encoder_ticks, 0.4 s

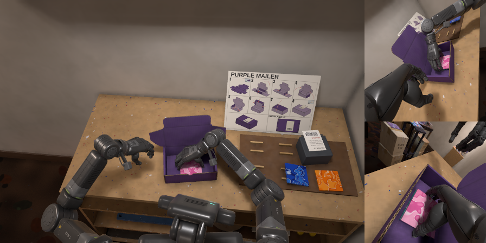R joints 59 14 -51 70 79 -78 -53, 523 -2 21, 0 3 -100, -4 100 3, 95, tips 15 -10 123, 21 99 125, 4 100 125, -12 100 121, -27 93 108. L joints 56 49 -35 110 79 -78 -7, 479 185 172, 6 -7 -100, -60 80 -9, 37, tips 15 -21 125, 21 -72 125, 4 -73 125, -12 -73 122, -28 -75 109. Torso joints 275. Base. Camera -202 -14 1241, 63 3 -77, -1 -100 -5
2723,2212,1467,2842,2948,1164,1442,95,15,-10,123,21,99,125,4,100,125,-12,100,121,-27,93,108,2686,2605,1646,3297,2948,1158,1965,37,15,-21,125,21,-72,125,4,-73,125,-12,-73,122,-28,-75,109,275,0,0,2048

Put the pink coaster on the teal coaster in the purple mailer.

2723,2213,1467,2842,2949,1164,1441,96,15,-13,123,21,103,125,4,103,125,-12,103,122,-27,95,107,2686,2605,1646,3297,2948,1158,1966,36,15,-21,125,21,-72,125,4,-72,125,-13,-73,122,-28,-75,109,275,0,0,2048
